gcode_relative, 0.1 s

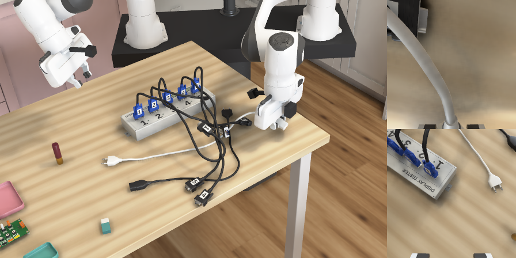R 725 -461 997, 15 45 -88, 94 -34 -1, 39. L 761 115 834, 0 0 -100, -76 65 1, 27. Camera 2045 -56 1852, -78 -5 -63, -2 100 -6

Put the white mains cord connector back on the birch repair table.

T1 G91 G1 X0.0 Y0.1 Z0.0
T2 G91 G1 X8.0 Y0.4 Z-3.1 A-0.3 B-0.1 C-4.0 S0.2
